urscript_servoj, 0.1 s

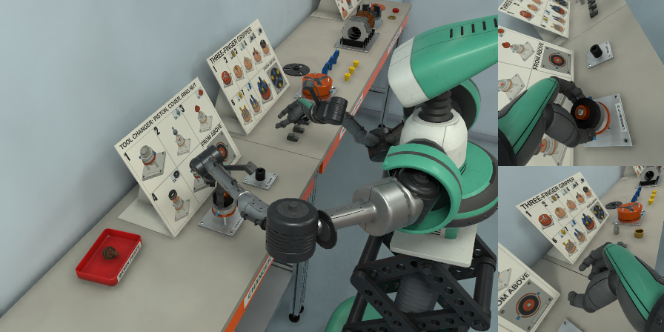R joints 35 20 -39 135 -25 -115 116, 489 -138 168, 76 22 -62, 27 -96 0, 26, tips 15 18 124, 15 76 125, 6 43 74, -10 40 66, -21 39 60. L joints 110 58 -108 96 120 -52 -44, 527 179 88, 0 1 -100, -34 94 1, 50, tips 16 -14 124, 24 -80 125, 6 -79 125, -10 -43 56, -22 -42 51. Torso joints 233. Base. Camera 16 1073 966, 35 -72 -60, -90 -43 0
servoj([0.6042, 0.3494, -0.6832, 2.3644, -0.4315, -2.0083, 2.0169]) # right
rq_move(185) # right
set_thumb([0.015, 0.018, 0.124]) # right
set_index([0.015, 0.076, 0.125]) # right
set_middle([0.006, 0.043, 0.074]) # right
set_ring([-0.010, 0.040, 0.066]) # right
set_little([-0.021, 0.039, 0.060]) # right
servoj([1.9158, 1.0074, -1.8817, 1.6758, 2.0918, -0.9115, -0.7609]) # left
rq_move(121) # left
set_thumb([0.016, -0.014, 0.124]) # left
set_index([0.024, -0.080, 0.125]) # left
set_middle([0.006, -0.079, 0.125]) # left
set_ring([-0.010, -0.043, 0.056]) # left
set_little([-0.022, -0.042, 0.051]) # left
set_torso([0.233])
set_base([0.000, 0.000, 0.0000])

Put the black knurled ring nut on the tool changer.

servoj([0.6052, 0.3483, -0.6846, 2.3626, -0.4322, -2.0080, 2.0170]) # right
rq_move(186) # right
set_index([0.015, 0.075, 0.125]) # right
set_ring([-0.010, 0.040, 0.065]) # right
servoj([1.8033, 0.8669, -1.7594, 1.4274, 2.2553, -1.2357, -1.2884]) # left
rq_move(160) # left
set_thumb([0.018, -0.045, 0.117]) # left
set_index([0.022, -0.062, 0.123]) # left
set_middle([0.006, -0.064, 0.121]) # left
set_ring([-0.010, -0.042, 0.056]) # left
set_little([-0.022, -0.041, 0.051]) # left
set_base([0.000, 0.000, 0.0007])
